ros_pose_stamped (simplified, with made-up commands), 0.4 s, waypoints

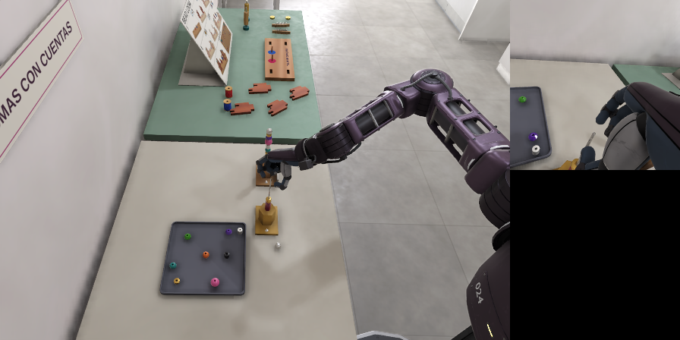R 512 -289 164, 25 30 -92, 83 -56 5, 18, tips 14 18 90, 14 61 92, 5 37 62, -8 33 55, -18 33 50. Base. Camera 481 272 832, 8 -66 -74, -99 -15 3
pose: {position: {x: 0.5124, y: -0.2893, z: 0.1641}, orientation: {x: -0.863, y: -0.464, z: -0.187, w: 0.074}}
gripper: {position: 0.0180}
thumb: {thumb_x: 0.0139, thumb_y: 0.0180, thumb_z: 0.0904}
index: {index_x: 0.0137, index_y: 0.0607, index_z: 0.0919}
middle: {middle_x: 0.0053, middle_y: 0.0365, middle_z: 0.0619}
ring: {ring_x: -0.0080, ring_y: 0.0334, ring_z: 0.0551}
little: {little_x: -0.0181, little_y: 0.0325, little_z: 0.0499}
base: {forward: 0.0000, left: 0.0000, turn_left: 0.000}

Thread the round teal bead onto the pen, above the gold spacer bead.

pose: {position: {x: 0.5700, y: -0.2359, z: 0.1832}, orientation: {x: -0.882, y: -0.415, z: -0.210, w: 0.081}}
gripper: {position: 0.0186}
thumb: {thumb_x: 0.0141, thumb_y: 0.0179, thumb_z: 0.0900}
index: {index_x: 0.0141, index_y: 0.0606, index_z: 0.0916}
middle: {middle_x: 0.0053, middle_y: 0.0366, middle_z: 0.0620}
ring: {ring_x: -0.0080, ring_y: 0.0334, ring_z: 0.0552}
little: {little_x: -0.0180, little_y: 0.0325, little_z: 0.0500}
